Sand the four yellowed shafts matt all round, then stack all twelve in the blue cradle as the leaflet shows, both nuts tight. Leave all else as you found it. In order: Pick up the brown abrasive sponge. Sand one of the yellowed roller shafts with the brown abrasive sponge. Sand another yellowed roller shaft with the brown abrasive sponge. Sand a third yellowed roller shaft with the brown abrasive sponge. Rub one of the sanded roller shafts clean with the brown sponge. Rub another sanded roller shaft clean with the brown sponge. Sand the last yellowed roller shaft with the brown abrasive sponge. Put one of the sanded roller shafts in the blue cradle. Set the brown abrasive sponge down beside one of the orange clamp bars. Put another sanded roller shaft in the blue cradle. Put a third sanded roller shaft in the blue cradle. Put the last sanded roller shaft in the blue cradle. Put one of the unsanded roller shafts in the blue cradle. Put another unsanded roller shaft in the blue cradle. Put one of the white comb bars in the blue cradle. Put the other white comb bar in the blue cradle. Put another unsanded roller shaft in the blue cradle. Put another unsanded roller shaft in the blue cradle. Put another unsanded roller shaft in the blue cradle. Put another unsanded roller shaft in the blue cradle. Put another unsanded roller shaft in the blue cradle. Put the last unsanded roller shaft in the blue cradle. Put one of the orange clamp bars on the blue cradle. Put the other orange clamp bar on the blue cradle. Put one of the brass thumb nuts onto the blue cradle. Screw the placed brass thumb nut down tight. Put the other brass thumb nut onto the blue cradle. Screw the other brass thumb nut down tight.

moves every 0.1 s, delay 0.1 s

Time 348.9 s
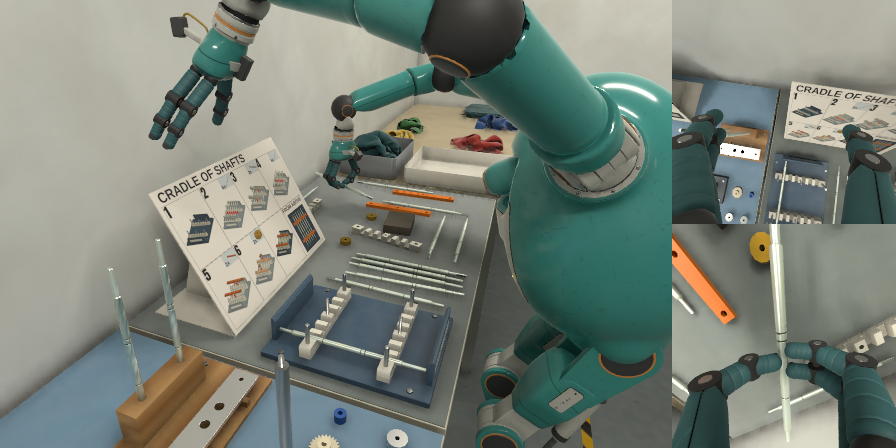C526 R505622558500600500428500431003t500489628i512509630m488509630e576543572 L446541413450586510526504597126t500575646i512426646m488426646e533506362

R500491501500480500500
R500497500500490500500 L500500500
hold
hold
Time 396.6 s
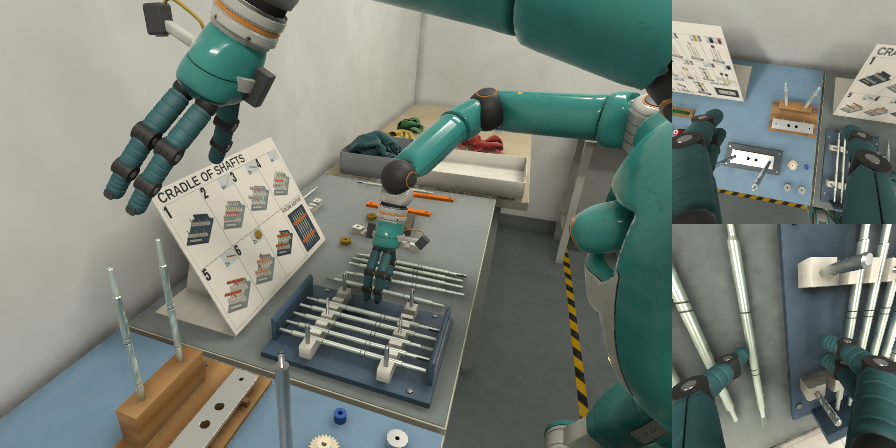C526 R525634438488595472463469413078t500452645i512546646m488547646e585554502 L462539352449585510526505596126t500575646i512426646m488426646e550505303

R494500487t500501500
R495500489
R497500493
R498500497
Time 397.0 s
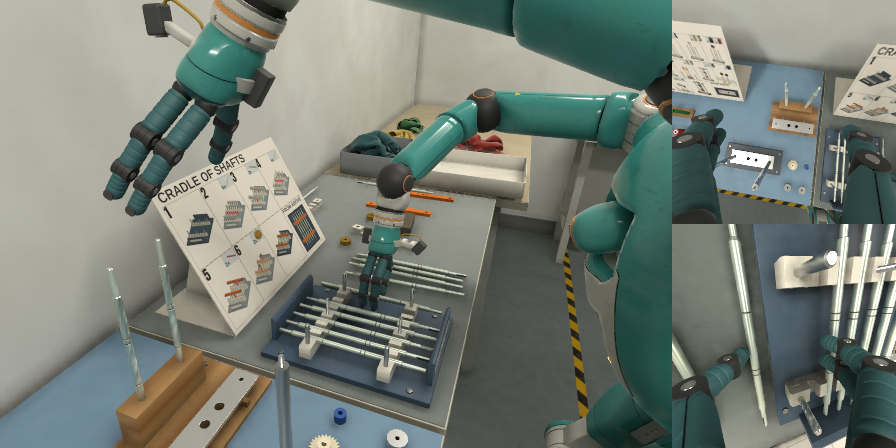C526 R523634433488595472463469413077t500452645i512546646m488547646e582554498 L462539352449585510526505596126t500575646i512426646m488426646e550506303

hold
hold
hold
R501496500
R501491501
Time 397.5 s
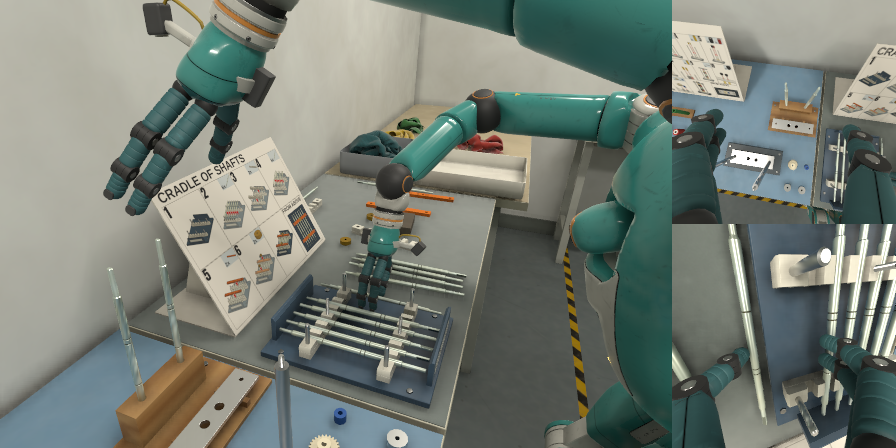C526 R523633433488595471463469413077t500453645i512546646m488547646e582553498 L462539352449585510526505596126t500575646i512426646m488426646e550506303

R503485505502500499500
R507482510506499498500t500504499i500495498m500496498
R517486520513498495500t500509492i500488487m500488487
R526494529520497492500t500511488i500487485m500487486e500475498
